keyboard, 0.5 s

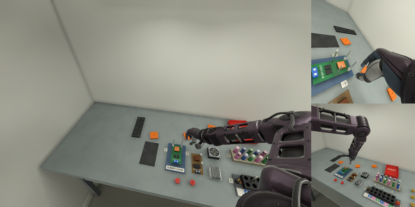R 185 643 416, -12 99 2, -42 -7 90, 12, tips 13 22 105, 13 57 106, 5 37 62, -8 34 55, -18 33 50. Base. Camera 758, 0 66 75, 100 0 0

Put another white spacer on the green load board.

> d76 f62 s29 e30
